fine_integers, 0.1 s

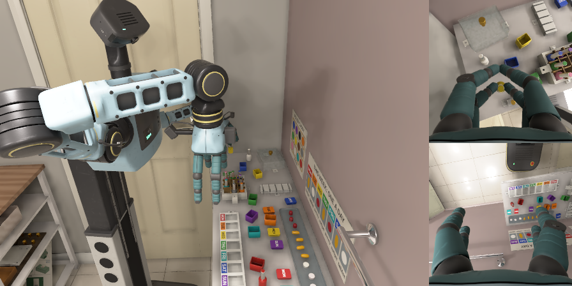R 364 -303 456, 0 0 -100, 0 100 0, 112, tips 19 -66 131, 19 66 131, -19 66 131, -19 -66 131. L 331 493 138, 56 -11 -82, -19 -98 0, 0, tips 18 4 131, 19 -8 131, -19 -12 131, -19 13 131. Base. Camera 468 -841 831, -15 87 -46, 99 14 -5
36387,-30348,45615,-25,-31398,3,11170,1856,-6585,13115,1857,6570,13121,-1857,6570,13121,-1857,-6570,13121,33147,49319,13812,29327,-2834,9253,0,1846,447,13103,1857,-824,13068,-1857,-1159,13130,-1857,1317,13124,0,0,0

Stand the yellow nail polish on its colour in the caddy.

36401,-30387,45607,-26,-31407,-20,11170,1856,-6583,13117,1857,6567,13123,-1857,6567,13123,-1857,-6567,13123,33953,42892,15267,28733,-4688,9057,0,1846,204,12976,1857,-399,12956,-1857,-636,12963,-1857,799,12943,17,3,1
